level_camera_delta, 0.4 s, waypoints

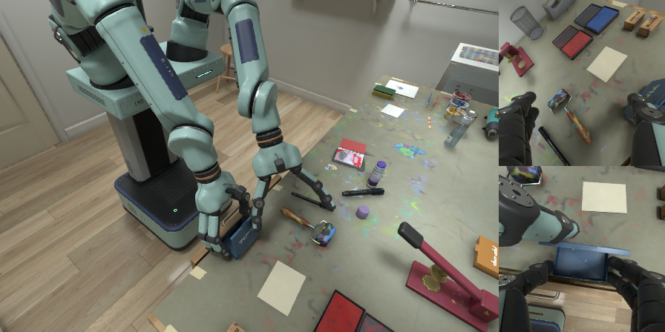R -18 583 378, 31 93 -20, -53 0 -85, 91, tips 0 -60 176, 15 54 178, -15 54 178. L 124 512 390, 34 82 -47, -94 26 -22, 152, tips 0 92 177, 15 -91 178, -15 -91 178. Camera 1371, 3 68 73, 100 -4 0

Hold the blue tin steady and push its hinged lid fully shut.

R500500500500499500485t500505500i500495500m500495500 L479525508516507503500t500500500i500500500m500500500
